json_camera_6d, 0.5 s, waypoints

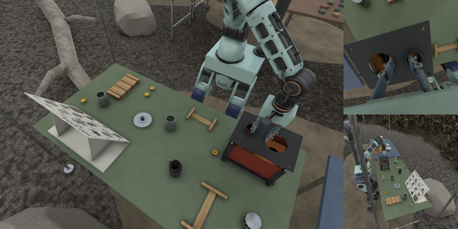R 361 77 761, 1 59 80, -84 -43 33, 45. Base. Camera 866, 0 -60 -80
{"arm": {"position": [0.361, 0.077, 0.761], "rotation": [-0.545, 0.677, -0.495, -0.838, -0.435, 0.328], "gripper": 0.045}, "base": [0.000, 0.000, 0.000]}

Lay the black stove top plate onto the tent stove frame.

{"arm": {"position": [0.362, 0.091, 0.780], "rotation": [-0.545, 0.675, -0.497, -0.838, -0.431, 0.334], "gripper": 0.033}, "base": [0.000, 0.000, 0.000]}
